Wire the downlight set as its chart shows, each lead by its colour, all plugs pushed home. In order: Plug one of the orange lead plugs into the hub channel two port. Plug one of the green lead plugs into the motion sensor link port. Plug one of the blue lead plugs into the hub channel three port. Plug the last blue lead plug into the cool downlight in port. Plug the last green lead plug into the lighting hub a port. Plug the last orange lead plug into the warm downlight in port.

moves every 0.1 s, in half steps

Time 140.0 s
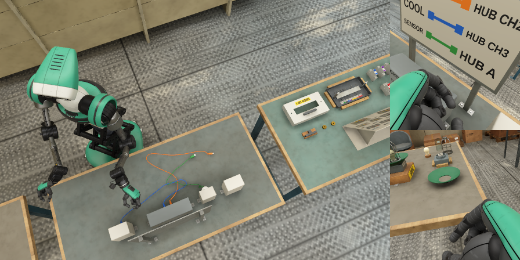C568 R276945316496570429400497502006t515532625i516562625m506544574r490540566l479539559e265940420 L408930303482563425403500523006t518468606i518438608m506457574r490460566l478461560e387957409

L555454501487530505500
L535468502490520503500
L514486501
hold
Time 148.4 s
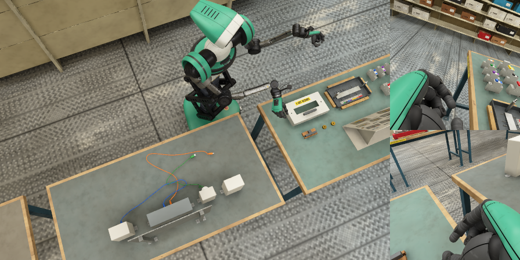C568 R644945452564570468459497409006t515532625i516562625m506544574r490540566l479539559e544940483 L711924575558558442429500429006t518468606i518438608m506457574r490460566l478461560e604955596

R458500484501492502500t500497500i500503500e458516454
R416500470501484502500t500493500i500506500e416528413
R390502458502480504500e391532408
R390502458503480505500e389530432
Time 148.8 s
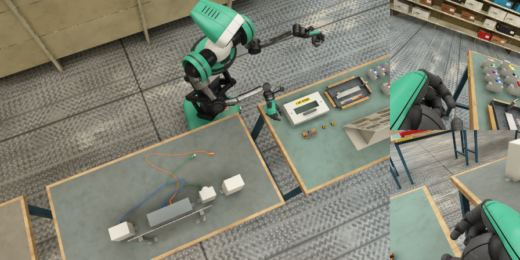C568 R631945448565571474467497406013t515526625i516567625m506544574r490540566l479539559e531945471 L711924575558558442429500429006t518468606i518438608m506457574r490460566l478461560e604955596

R394502457503480505500e387532458
R396502457502480504500
R396504457502480504500
R395504456502480504500
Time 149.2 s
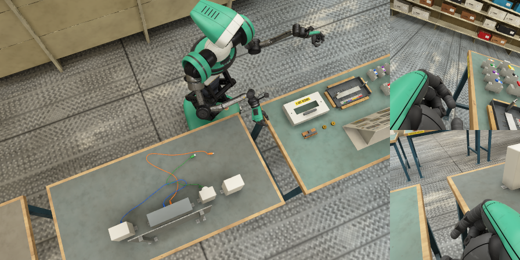C568 R610945439566573485481497402015t515525624i516568625m506544574r490540566l479539559e507950463 L711924575558558442429500429006t518468606i518438608m506457574r490460566l478461560e604955596

R394504454502482504500e370486471
R396504453502482504500e364472474
R397506455501482502500e361458480
R397508455501482502500
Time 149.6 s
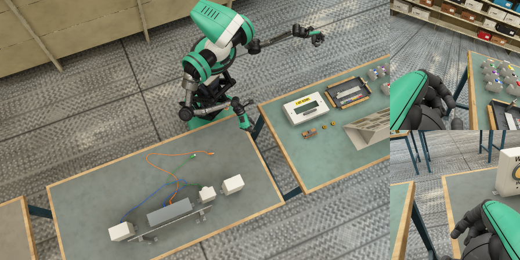C568 R588947430566575494494498400015t515525624i516568625m506544574r490540566l479539559e479945458 L711924575558558442429500429006t518468606i518438608m506457574r490460566l478461560e604955596

R397510455502482504500
R398510452502482504500
R402510455501482502500e381412522
R405510457501482502500e402440545
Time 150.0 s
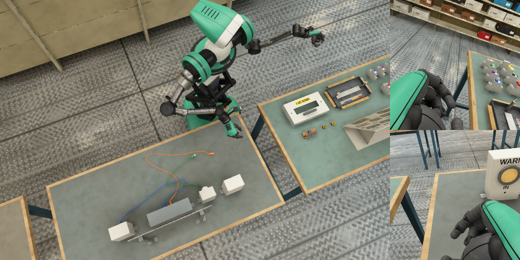C568 R567949421565576504507499400015t515525624i516568625m506544574r490540566l479539559e451928459 L711924575558557442429500429006t518468606i518438608m506457574r490460566l478461560e604955596

R404514455501482502500e422464562
R401518453501482502500
R398518452501484502500
R398520452501484502500
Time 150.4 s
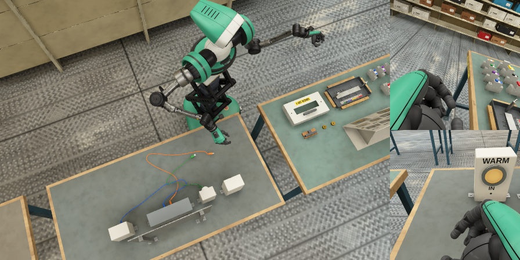C568 R548952413563576513520500402015t515525624i516568625m506544574r490540566l479539559e437922472 L711924575558557442429500429006t518468606i518438608m506457574r490460566l478461560e604955596

R398522452501482502500
R401522453500482500500
R402524455500482500500
R402528456500482500500
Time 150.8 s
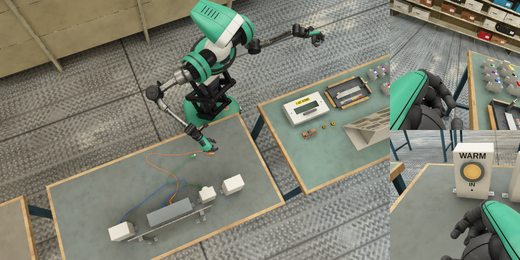C568 R527957403561576521532500405015t515525624i516568625m506544574r490540566l479539559e432919479 L711924575558558442429500429006t518468606i518438608m506457574r490460566l478461560e604955596

R403530458500482500500
R403530458500482500500
R403532458501482502500
R404536460501484502500
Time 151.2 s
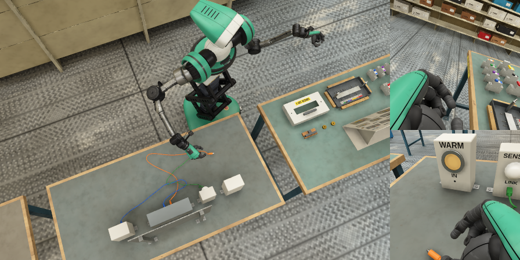C568 R506963395558576528543501410015t515525624i516568625m506544574r490540566l479539559e434923479 L711924575558558442429500429006t518468606i518438608m506457574r490460566l478461560e604955596

R405538462498484501500e516506471
R405540462498484501500e519500458
R405544462498484501500e525498448
R411544463500484500500e534496439
